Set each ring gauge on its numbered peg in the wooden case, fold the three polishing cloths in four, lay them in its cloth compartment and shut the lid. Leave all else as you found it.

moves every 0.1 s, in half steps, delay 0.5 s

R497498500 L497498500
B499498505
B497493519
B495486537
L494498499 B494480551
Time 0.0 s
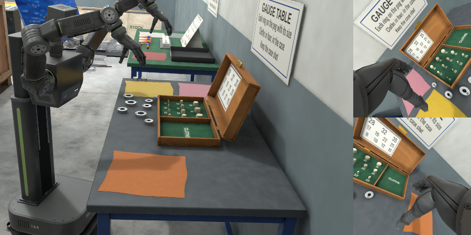C523 R461596619500600500597500476080t513490603i518589604m503590605r489590602l476588586e369576604 L485584733500600500403500524081t513510603i518411604m503410605r489410602l476412586e411574782

B493477560
R498500497 B493476561
B493478556
B495483544
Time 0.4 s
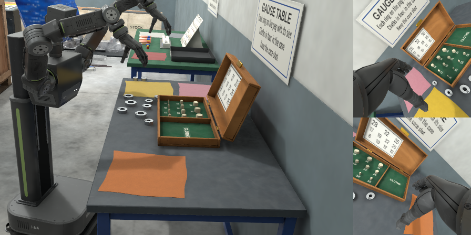C523 R463596622500600500598500480080t513490603i518589604m503590605r489590602l476588586e371576604 L483584737500600500402500520081t513510603i518411604m503410605r489410602l476412586e408574782

B497490528
hold
hold
hold
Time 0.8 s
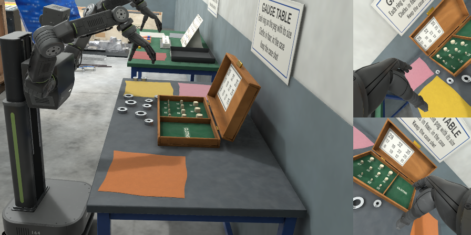C523 R471596635500600500600500497080t513490603i518589604m503590605r489590602l476588586e383576601 L470584751500600500400500503081t513510603i518411604m503410605r489410602l476412586e389574783

hold
hold
R496496498 L496496498
R497488500e503490500 L497488500e503490498
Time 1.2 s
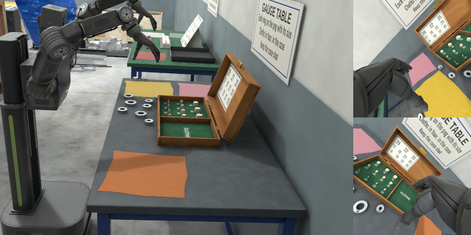C523 R474596640500600500600500504080t513490603i518589604m503590605r489590602l476588586e390576601 L465584756500600500400500496081t513510603i518411604m503410605r489410602l476412586e379574782

R498472501e503472500 L498472501e503472500
R498454501e504456502 L498454501e503456498
R497440500e504448505 L497440500e505448493
R497438500e504448505 L497438500e505448493
